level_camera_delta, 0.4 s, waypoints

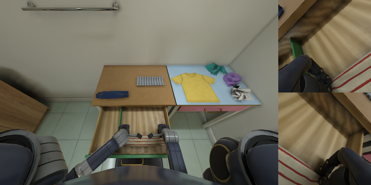R 160 757 150, 5 97 -24, 1 24 97, 0, tips 15 34 124, 25 48 125, 6 48 125, -10 43 56, -22 42 51. L -92 759 147, -4 97 -24, 1 -24 -97, 0, tips 15 -33 124, 23 -45 124, 6 -46 125, -10 -43 56, -22 -42 51. Base. Head 0 54. Camera 1448, 0 81 58, 100 0 0

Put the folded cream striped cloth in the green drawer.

R501512506498500500500t502508498i497495498m500496498r500500500l501499501 L500512505498500501500t501490497i499503499m500505498r500500500l501501500 B500500500 E499500
